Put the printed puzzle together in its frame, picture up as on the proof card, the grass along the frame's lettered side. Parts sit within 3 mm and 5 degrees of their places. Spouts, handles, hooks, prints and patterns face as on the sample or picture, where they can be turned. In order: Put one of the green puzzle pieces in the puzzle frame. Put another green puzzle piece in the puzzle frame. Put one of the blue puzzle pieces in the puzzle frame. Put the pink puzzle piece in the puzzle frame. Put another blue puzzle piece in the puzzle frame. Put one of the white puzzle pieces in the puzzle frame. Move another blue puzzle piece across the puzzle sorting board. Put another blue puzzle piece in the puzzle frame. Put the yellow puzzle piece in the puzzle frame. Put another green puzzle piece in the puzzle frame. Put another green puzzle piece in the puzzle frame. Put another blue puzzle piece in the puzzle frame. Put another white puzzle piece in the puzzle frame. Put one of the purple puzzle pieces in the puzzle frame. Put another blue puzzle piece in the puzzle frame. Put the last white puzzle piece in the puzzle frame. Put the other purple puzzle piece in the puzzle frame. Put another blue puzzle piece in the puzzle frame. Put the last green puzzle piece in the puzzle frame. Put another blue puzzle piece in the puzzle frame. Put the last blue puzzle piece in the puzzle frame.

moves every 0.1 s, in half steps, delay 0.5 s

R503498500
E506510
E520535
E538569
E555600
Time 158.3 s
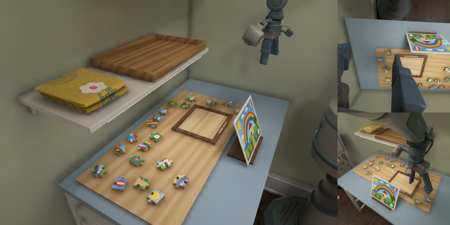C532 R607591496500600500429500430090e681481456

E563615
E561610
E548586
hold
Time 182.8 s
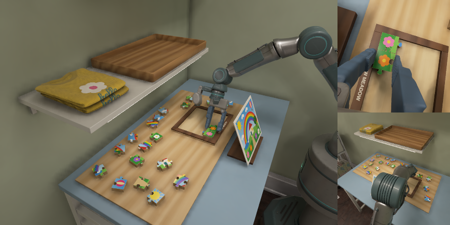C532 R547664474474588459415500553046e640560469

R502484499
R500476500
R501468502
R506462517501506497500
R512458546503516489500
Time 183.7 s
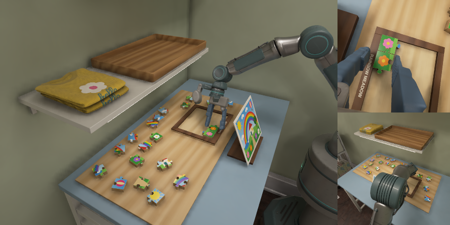C532 R547659475474588460416500554057e642558468

R533500653519558469500
R533512655520558472500
R532524649521558475500
R530534643523556479500
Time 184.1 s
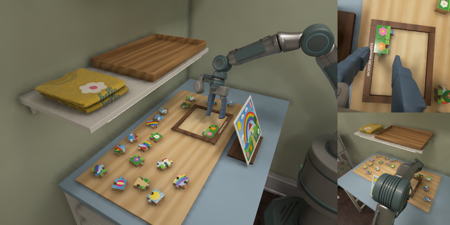C532 R551653494480593469432509573057e643560474

R526536614520546485500
R519532574514530490500
R509522535508514495500
R504510512
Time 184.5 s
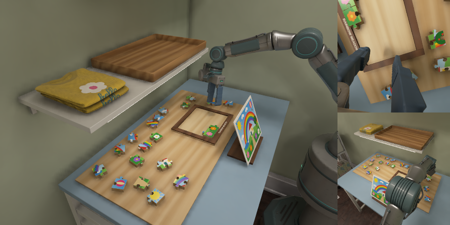C532 R558654529493599489475509596057e640568485

hold
hold
hold
hold
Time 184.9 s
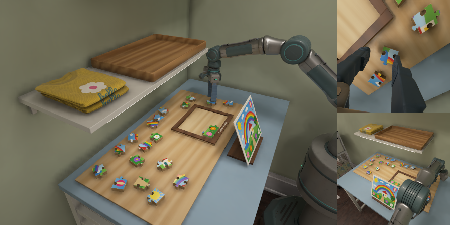C532 R562661546500600499498501600057e637575492

R502508500
R502518500
R502526498
R502524498
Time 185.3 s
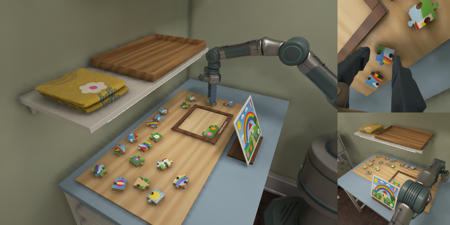C532 R562662546500600500499500600057e637576492

R502518498
R502510500
R502504500
hold
hold
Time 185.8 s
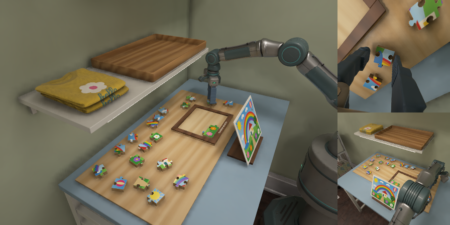C532 R562666546500600500499500600057e636577492

hold
R504496498500500502460
R504496498500500502460
R502496500500500500460
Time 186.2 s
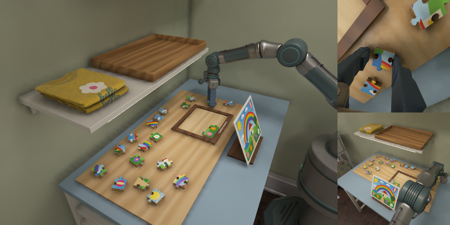C532 R561668546500600500499500600057e636578492

R502498500500500500460
R502498500500500500490
R502498498500500500490
R502494500500500500490
R502486500
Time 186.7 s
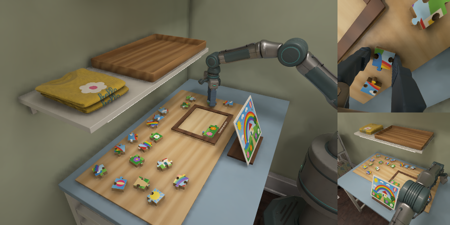C532 R562668546500600500499500600045e636577492

R502474500
R502462500
R500462482500494500500
R497472452500486502500
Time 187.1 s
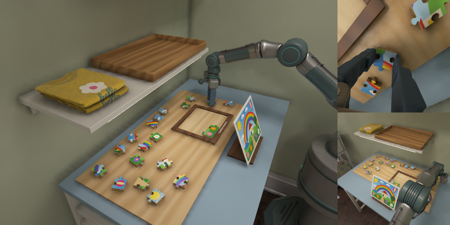C532 R562668546500600500499500600044e636577492

R488482418502474502500
R477482390504464502500
R464482375504456502500
R457482370504452503500
